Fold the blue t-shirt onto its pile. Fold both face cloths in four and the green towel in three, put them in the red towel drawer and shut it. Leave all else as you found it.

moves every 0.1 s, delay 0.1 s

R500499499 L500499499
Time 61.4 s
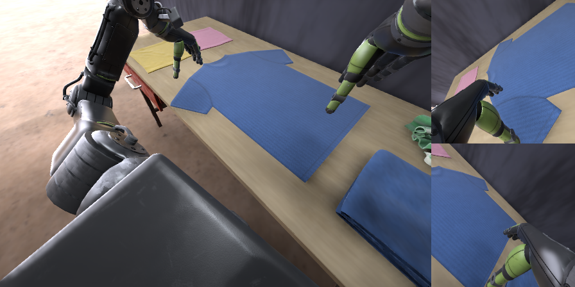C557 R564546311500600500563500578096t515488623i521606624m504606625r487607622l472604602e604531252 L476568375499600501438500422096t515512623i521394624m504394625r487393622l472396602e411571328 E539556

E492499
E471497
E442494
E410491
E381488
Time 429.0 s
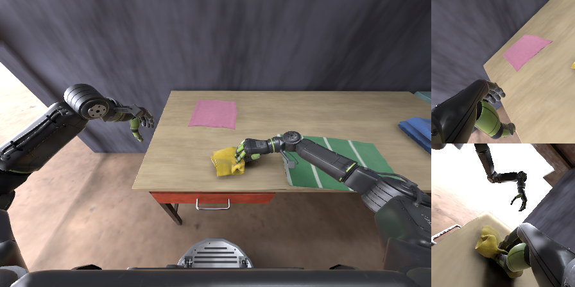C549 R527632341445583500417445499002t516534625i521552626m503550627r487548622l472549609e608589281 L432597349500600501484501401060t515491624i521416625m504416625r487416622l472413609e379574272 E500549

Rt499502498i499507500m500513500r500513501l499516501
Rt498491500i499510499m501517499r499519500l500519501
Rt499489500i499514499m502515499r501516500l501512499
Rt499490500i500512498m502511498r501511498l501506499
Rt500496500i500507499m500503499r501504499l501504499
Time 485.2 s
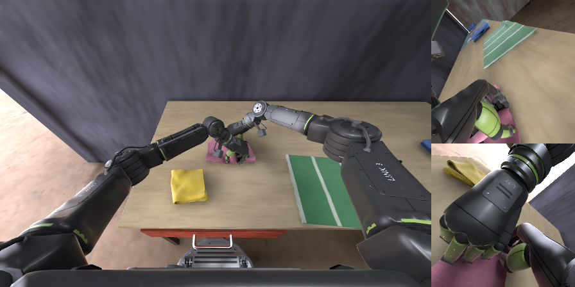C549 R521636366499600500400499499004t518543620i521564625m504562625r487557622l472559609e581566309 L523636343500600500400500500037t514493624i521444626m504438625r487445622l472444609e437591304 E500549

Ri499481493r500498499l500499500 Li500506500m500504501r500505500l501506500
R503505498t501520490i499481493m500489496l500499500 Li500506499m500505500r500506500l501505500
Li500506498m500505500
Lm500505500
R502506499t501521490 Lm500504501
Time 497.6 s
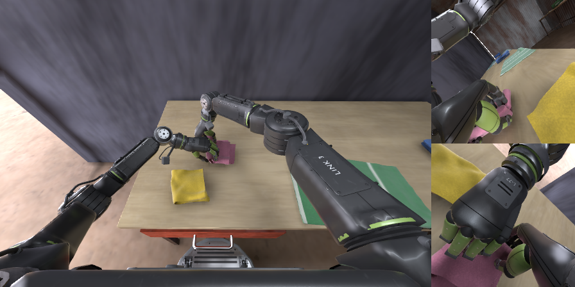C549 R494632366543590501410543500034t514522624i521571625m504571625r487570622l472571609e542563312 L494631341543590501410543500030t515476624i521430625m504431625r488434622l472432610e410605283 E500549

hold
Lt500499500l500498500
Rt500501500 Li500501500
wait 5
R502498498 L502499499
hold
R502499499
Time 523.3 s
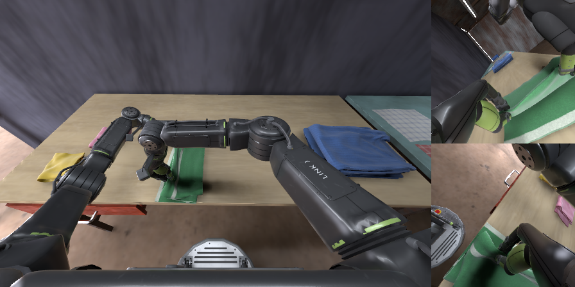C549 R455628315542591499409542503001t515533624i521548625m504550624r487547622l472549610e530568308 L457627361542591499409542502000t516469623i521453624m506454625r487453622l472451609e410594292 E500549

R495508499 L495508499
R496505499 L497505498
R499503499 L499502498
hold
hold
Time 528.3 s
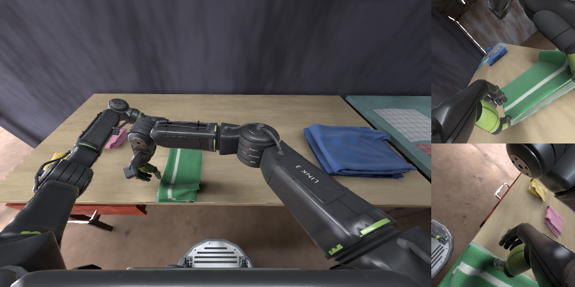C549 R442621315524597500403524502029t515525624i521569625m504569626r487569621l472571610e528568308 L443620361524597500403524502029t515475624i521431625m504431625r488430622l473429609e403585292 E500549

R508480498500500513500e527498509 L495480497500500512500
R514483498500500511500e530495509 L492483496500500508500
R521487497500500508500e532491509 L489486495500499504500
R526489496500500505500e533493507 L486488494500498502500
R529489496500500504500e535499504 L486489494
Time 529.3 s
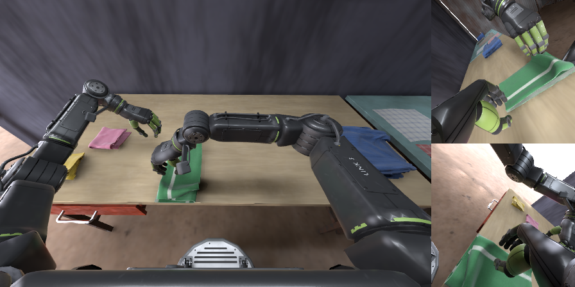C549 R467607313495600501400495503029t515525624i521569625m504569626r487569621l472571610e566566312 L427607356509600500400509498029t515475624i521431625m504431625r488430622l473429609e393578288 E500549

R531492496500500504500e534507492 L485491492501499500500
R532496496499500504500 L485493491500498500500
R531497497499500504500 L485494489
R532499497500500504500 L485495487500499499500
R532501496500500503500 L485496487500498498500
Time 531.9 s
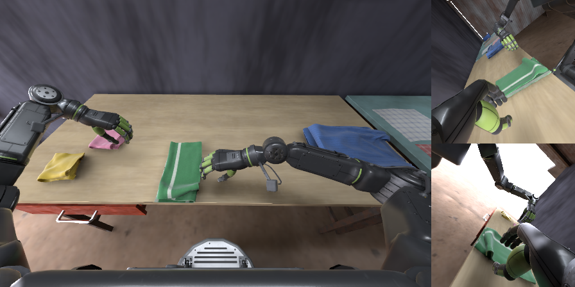C549 R496616310451587500413451501044t515517624i521577625m504576626r487577621l472579610e609586283 L408602342514599501401514491029t515475624i521431625m504431625r488430622l473429609e380576272 E500549

R490514500500499513500
R489514500500500510500
R487514499501500506500
R488513500
R489511500
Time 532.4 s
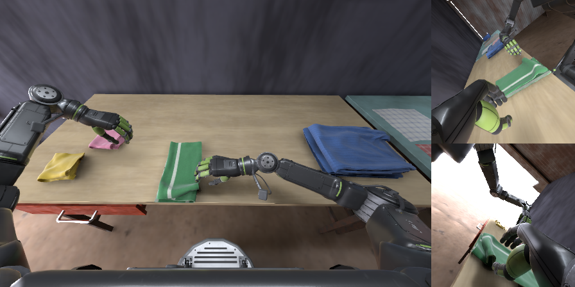C549 R490623311438579500421438500044t515517624i521577625m504576626r487577621l472579610e603599278 L408602342514599501401514491029t515475624i521431625m504431625r488430622l473429609e380576272 E500549

R491508499
R494506499
hold
hold
R501499499
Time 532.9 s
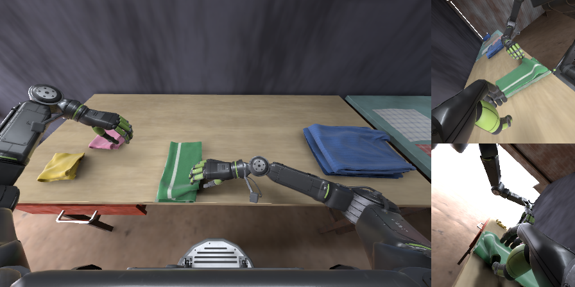C549 R486627311438579500421438500044t515517624i521577625m504576626r487577621l472579610e601601279 L408602342514599501401514491029t515475624i521431625m504431625r488430622l473429609e380576272 E500549

hold
hold
R499499499
R498499499
R496499499e497497506
R494499499
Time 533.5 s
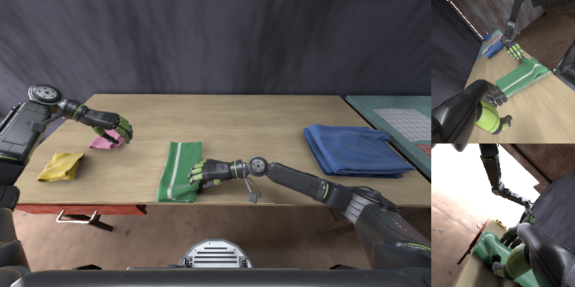C549 R485627311438579500421438500044t515517624i521577625m504576626r487577621l472579610e600600280 L408602342514599501401514491029t515475624i521431625m504431625r488430622l473429609e380576272 E500549

R492500499
R491500499
R491500498
R490499498
R490499498
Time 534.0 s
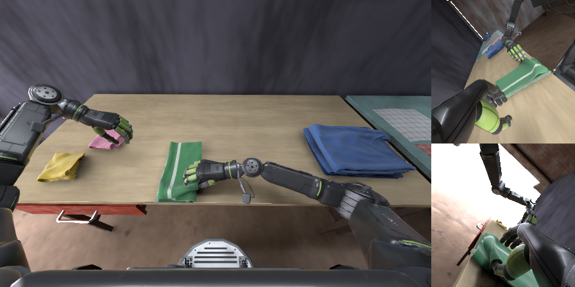C549 R480627311438579500421438500044t515517624i521577625m504576626r487577621l472579610e596601283 L408602342514599501401514491029t515475624i521431625m504431625r488430622l473429609e380576272 E500549

R491499498
R492499497
R493499495
R495499492
R498498490
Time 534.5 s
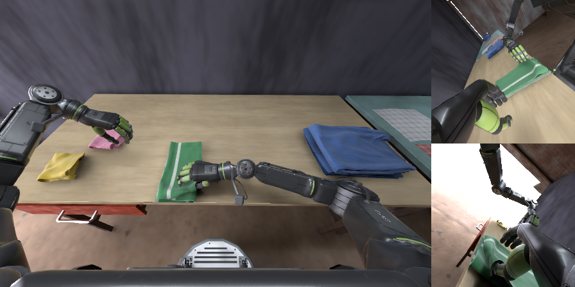C549 R475627308438579500421438500044t515517624i521577625m504576626r487577621l472579610e593601285 L408602342514599501401514491029t515475624i521431625m504431625r488430622l473429609e380576272 E500549

R500498489
R500499488
R500499488
R500498489
R500499489e503494503
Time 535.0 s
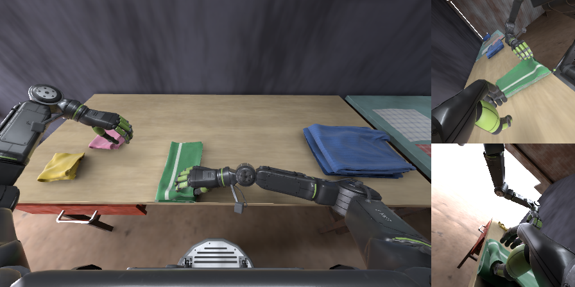C549 R474627302438579500421438500044t515517624i521577625m504576626r487577621l472579610e595600285 L408602342514599501401514491029t515475624i521431625m504431625r488430622l473429609e380576272 E500549

R501499489e503494503
R501499489e502497501
R501499488
R501499489
R500499488
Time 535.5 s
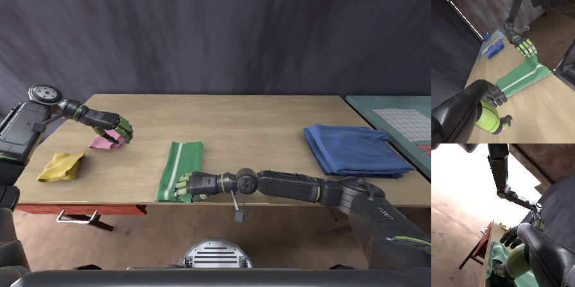C549 R474627297438579500421438500044t515517624i521577625m504576626r487577621l472579610e596598286 L408602342514599501401514491029t515475624i521431625m504431625r488430622l473429609e380576272 E500549

R500499488
R501499489
R501500490
R501500492
R501499493
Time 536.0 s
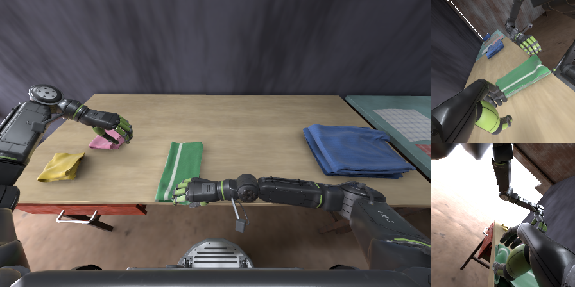C549 R474627292438579500421438500044t515517624i521577625m504576626r487577621l472579610e597601283 L408602342514599501401514491029t515475624i521431625m504431625r488430622l473429609e380576272 E500549

R501499495
R501499497
hold
hold
R502496499500501499500 L504498498499498500500
R504493498500501498500 L507497497499496501500
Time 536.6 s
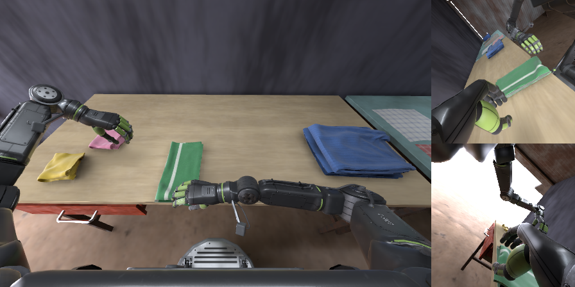C549 R474627291439579500421439500044t515517624i521577625m504576626r487577621l472579610e597602281 L409602342514599500401514491029t515475624i521431625m504431625r488430622l473429609e380576272 E500549

R507491497499501496500 L511496496499493502500
R510489498499501495500 L513495496499490502500
R512486498499501494500 L516495495499488502500
R514484499499502493500 L518495495499487502500
R517485502498505492500 L518495495499487502500
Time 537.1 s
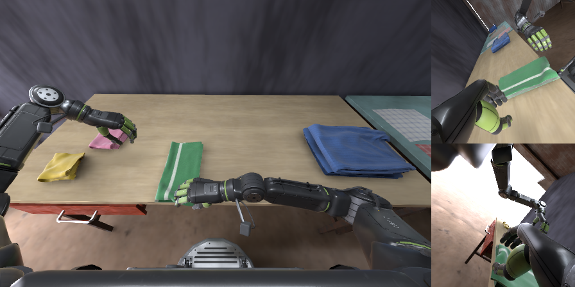C549 R480621290447585500415447503044t515517624i521577625m504576626r487577621l472579610e600601280 L416601340510599500405510471029t515475624i521431625m504431625r488430622l473429609e377576267 E500549

R519486505497507492500 L518496495499488502500
R520487508497509492500 L517497495499488502500
R522487511497511492500 L516498495499488502500
R523488511496511492500 L516498495500489502500
R523489512496511492500 L516498495500490501500
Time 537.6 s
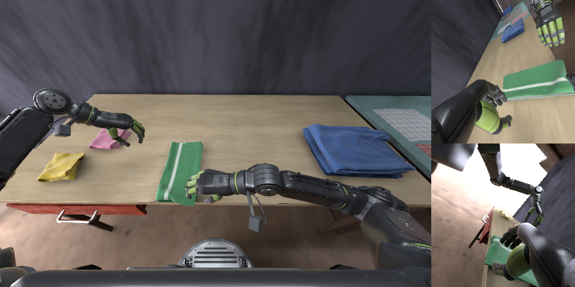C549 R491615295460592503411460520044t515517624i521577625m504576626r487577621l472579610e605596279 L424600339506600500412506452029t515475624i521431625m504431625r488430622l473429609e374574262 E500549

R523489512496512492500 L516498495500489501500
R523488512496512492500 L516499495499489502500
R523489512496511492500 L516499495499489502500
R523489512496511492500 L516498496500489502500e499496501
R523489512496512492500 L516498496500489502500
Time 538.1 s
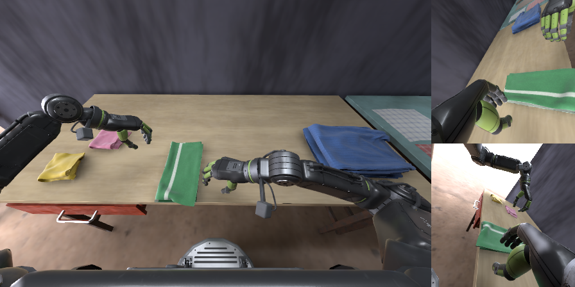C549 R505609303476597502413478544044t515517624i521577625m504576626r487577621l472579610e609589281 L433600336502600500426502433029t515475624i521431625m504431625r488430622l473429609e374573262 E500549

R523490513497512492500 L516498495500489502500
R522491513497512493500 L517499495500489501500
R522492513497512494500 L517498495500488501500
R522493513498513495500 L517498495499488500500
R521494513499514496500 L517499495500488500500
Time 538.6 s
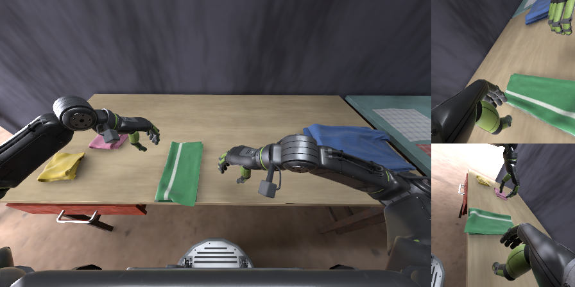C549 R516604309487599500423490563044t515517624i521577625m504576626r487577621l472579610e613582281 L441600334500600500440500420029t515475624i521431625m504431625r488430622l473429609e375574265 E500549

R520494513499514497500e507489498 L517499495500488500500
R520495513499514497500 L517498494500488500500
R520495514499514496500 L517499494500488500500
R520495514499514496500 L517499495500488500500
R520495514500515497500 L516499495500488500500
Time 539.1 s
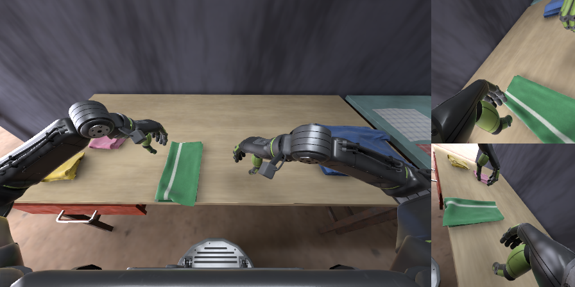C549 R527602317494600501442496581044t515517624i521577625m504576626r487577621l472579610e616577280 L449600332500600500460500408029t515475624i521431625m504431625r488430622l473429609e380578272 E500549

R520495513500514497500 L516499495500488500500
R517496511499512497500 L515499495499489500500
R514496509499510497500 L513499496499491500500
R510497507500508498500 L509499497500494501500
R507497505500506498500 L506499497500496501500
